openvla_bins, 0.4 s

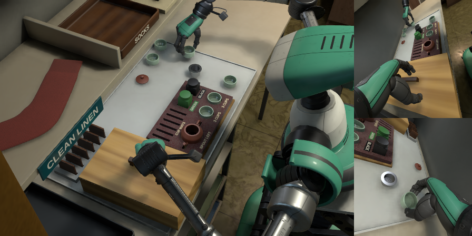R 45 -273 1568, -2 66 75, -83 41 -38, 44, tips 16 17 124, 23 77 125, 6 76 125, -10 40 62, -21 40 56. L -51 136 1084, 0 65 76, 7 76 -65, 62, tips 15 -8 124, 24 -85 126, 6 -85 125, -10 -40 66, -21 -40 59. Base. Camera 1866, 0 -65 -76

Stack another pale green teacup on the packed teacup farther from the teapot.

147 155 73 128 120 117 76 128 128 128 128 128 128 128 128 128 128 129 126 128 128 126 128 128 128 128 128 128 164 128 128 128 128 128 128 128 128 128 128 128 128 128 128 128 128 128 128
